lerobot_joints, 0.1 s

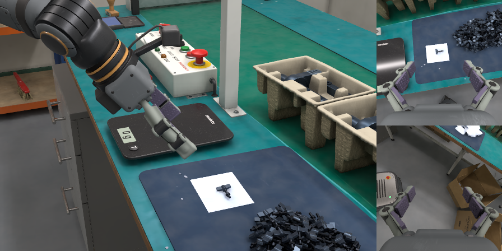R joints -1 36 74 90 -67 74, 484 -304 893, 37 68 -63, 93 -29 23, 106. L joints -15 33 97 2 -53 -127, 466 459 874, 51 37 -78, 59 -81 0, 106. Torso joints 853. Camera 745 -122 1233, -37 80 -47, 91 42 -1
{"right_j1.pos": -0.6, "right_j2.pos": 36.0, "right_j3.pos": 74.3, "right_j4.pos": 90.1, "right_j5.pos": -66.9, "right_j6.pos": 74.2, "right_grip.pos": 100, "left_j1.pos": -15.2, "left_j2.pos": 33.4, "left_j3.pos": 97.2, "left_j4.pos": 1.9, "left_j5.pos": -53.1, "left_j6.pos": -127.2, "left_grip.pos": 100, "t1.pos": 852.8}

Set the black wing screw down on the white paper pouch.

{"right_j1.pos": -0.6, "right_j2.pos": 36.0, "right_j3.pos": 74.3, "right_j4.pos": 90.0, "right_j5.pos": -66.8, "right_j6.pos": 74.3, "right_grip.pos": 100, "left_j1.pos": -16.0, "left_j2.pos": 33.7, "left_j3.pos": 98.6, "left_j4.pos": 1.6, "left_j5.pos": -53.8, "left_j6.pos": -126.5, "left_grip.pos": 100, "t1.pos": 852.8}
